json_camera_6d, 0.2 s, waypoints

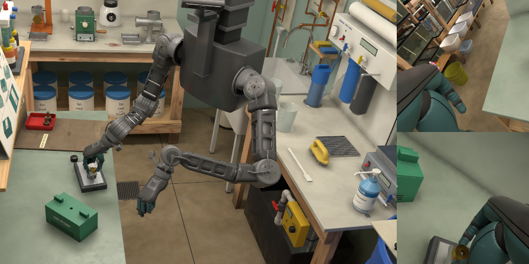R -444 157 1944, -12 83 54, -98 -2 -19, 11, tips 14 29 124, 15 65 125, 7 45 63, -10 43 55. L -187 282 1656, -12 84 54, 54 -40 74, 16, tips 15 -25 124, 15 -69 126, 7 -43 74, -10 -40 66. Base. Camera 1342, 12 -83 -54
{"right": {"position": [-0.444, 0.157, 1.944], "rotation": [0.150, 0.557, -0.817, -0.981, -0.018, -0.193], "gripper": 0.011, "thumb": [0.014, 0.029, 0.124], "index": [0.015, 0.065, 0.125], "middle": [0.007, 0.045, 0.063], "ring": [-0.010, 0.043, 0.055]}, "left": {"position": [-0.187, 0.282, 1.656], "rotation": [-0.836, -0.375, 0.400, 0.536, -0.400, 0.744], "gripper": 0.016, "thumb": [0.015, -0.025, 0.124], "index": [0.015, -0.069, 0.126], "middle": [0.007, -0.043, 0.074], "ring": [-0.010, -0.040, 0.066]}, "base": [0.000, 0.000, 0.000]}

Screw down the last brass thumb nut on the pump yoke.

{"right": {"position": [-0.444, 0.156, 1.944], "rotation": [0.461, 0.533, -0.710, -0.879, 0.163, -0.449], "gripper": 0.015, "thumb": [0.013, 0.026, 0.124], "index": [0.015, 0.067, 0.125], "middle": [0.007, 0.045, 0.063], "ring": [-0.010, 0.043, 0.056]}, "left": {"position": [-0.188, 0.282, 1.656], "rotation": [-0.836, -0.375, 0.400, 0.536, -0.400, 0.744], "gripper": 0.015, "thumb": [0.015, -0.025, 0.124], "index": [0.015, -0.069, 0.126], "middle": [0.006, -0.043, 0.074], "ring": [-0.010, -0.040, 0.066]}, "base": [0.000, 0.000, 0.000]}
